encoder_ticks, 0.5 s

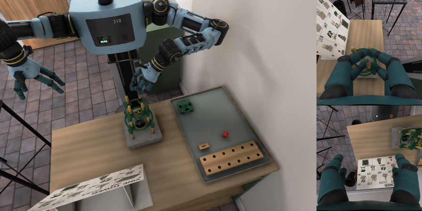R joints 125 53 -97 97 114 -108 -43, 443 -251 445, 0 0 -100, 0 100 0, 112, tips 19 -66 131, 19 66 131, -19 66 131, -19 -66 131. L joints 60 63 -55 129 101 -62 67, 393 69 317, 9 -70 -71, -99 -13 0, 0, tips 19 7 130, 19 -6 130, -19 -13 132, -19 11 132. Torso joints 771. Base. Camera 960 114 951, -59 4 -81, 16 99 -6
3465,2655,949,3156,3340,817,1554,112,19,-66,131,19,66,131,-19,66,131,-19,-66,131,2732,2766,1424,3518,3201,1339,2805,0,19,7,130,19,-6,130,-19,-13,132,-19,11,132,771,0,0,2048

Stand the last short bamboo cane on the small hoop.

3465,2655,949,3156,3340,817,1554,112,19,-66,131,19,66,131,-19,66,131,-19,-66,131,2727,2767,1423,3521,3200,1344,2804,0,19,5,129,19,-3,128,-19,-6,129,-19,4,129,771,0,0,2048
